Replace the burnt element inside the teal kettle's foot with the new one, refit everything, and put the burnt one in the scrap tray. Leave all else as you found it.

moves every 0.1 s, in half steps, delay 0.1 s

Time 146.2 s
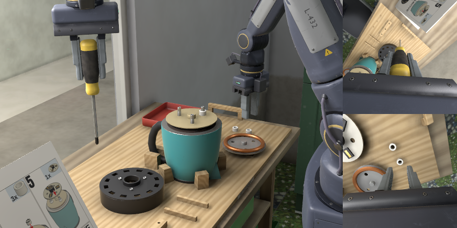C522 R553645603500600500575501566030e583523567 L460575472501600499401501489029e537516458

R497400494500496500500
R492400485500494500497
R482410469500490500500
R469422454500484500500
R456444436500476500500
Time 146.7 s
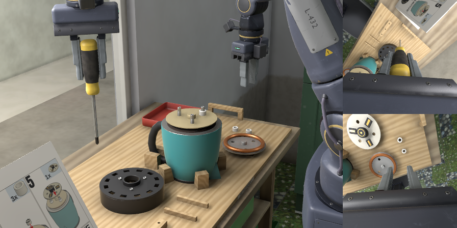C522 R550622599499600500571501571030e595514559 L460575472501600499401501489029e537516458

R448464424500472500500
R444484417500470500500e481498465
R445498418500470500500
R444504417500470500500
R444506417500470500500
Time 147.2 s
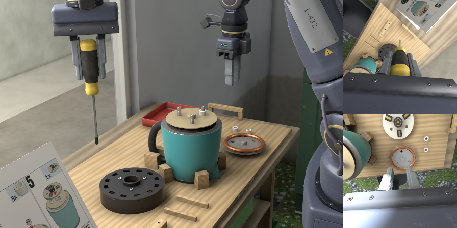C522 R535616578500600500550500587027e594512550 L460575472501600499401501489029e537516458

R445506418500470500500
R447506420499470501500
R447506420499472501500
R451506427500474500500
R461504442500478500500
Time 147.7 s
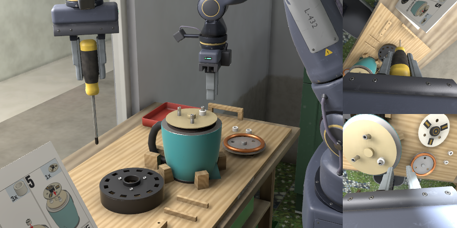C522 R520618556500600500524500597027e585515543 L460575472501600499401501489029e537516458

R473502458499484501500
R488500478499492501500
hold
R501498501
hold
R503500500
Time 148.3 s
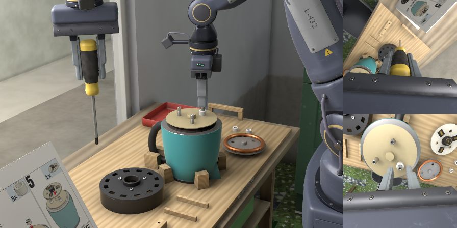C522 R515618548500600500515500599027e581517539 L460575472501600499401501489029e537516458

R503512500
R503522500
R501524501
R503520500
R504514501
